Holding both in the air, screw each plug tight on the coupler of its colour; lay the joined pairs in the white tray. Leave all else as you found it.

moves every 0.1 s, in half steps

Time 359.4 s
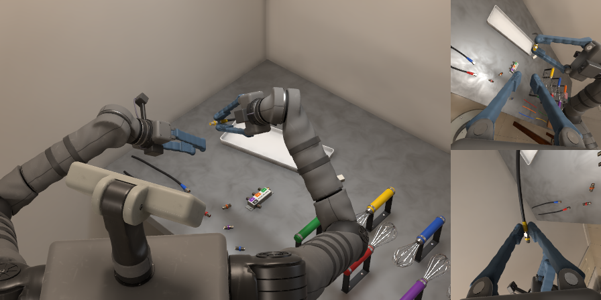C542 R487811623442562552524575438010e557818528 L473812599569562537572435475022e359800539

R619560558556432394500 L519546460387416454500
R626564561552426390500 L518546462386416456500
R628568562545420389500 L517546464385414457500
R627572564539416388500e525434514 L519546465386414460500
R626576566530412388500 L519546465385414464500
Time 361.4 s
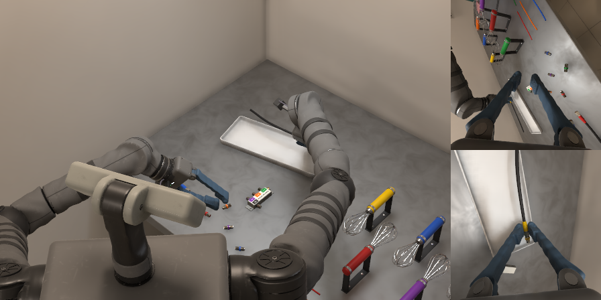C542 R548862658510587548548453574010e549795544 L486839579575566502435575511022e366811537

hold
hold
R499512497500492500500
R498526495502484501500
R499540493502480501500
R499546493501478503500
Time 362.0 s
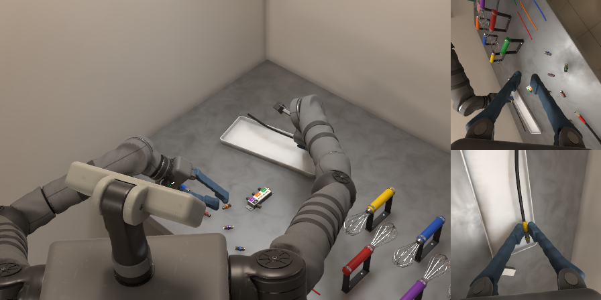C542 R547865657507587549543453577010e550797543 L486839579575566502435575511022e366811537

R501538494502484501500
R500530496
R501518498502494501500
hold
R500504500
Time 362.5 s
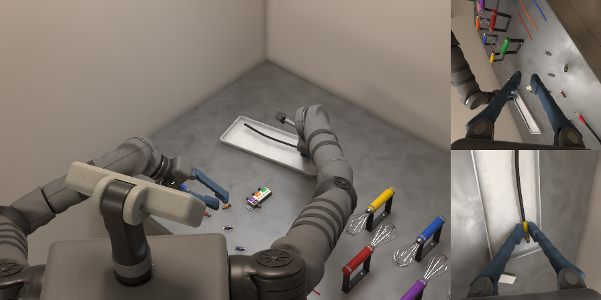C542 R547870657503587550538453580010e550800542 L486839579575566502435575511022e366811537

hold
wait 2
R500500500500500500510
R500500500500500500507
hold
hold
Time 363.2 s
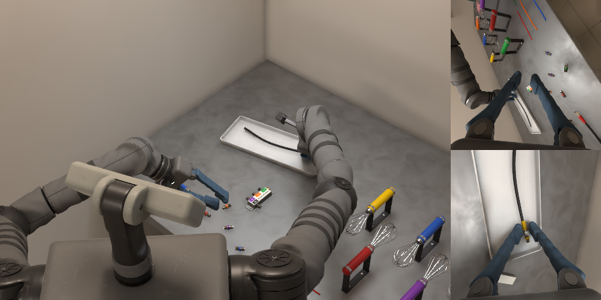C542 R547870657502586550537453580019e550800542 L486839579575566502435575511022e366811537

hold
hold
R499492497 L503504499494496499500
R495478491 L504508497482488500500
R479456484 L509518491464474501500
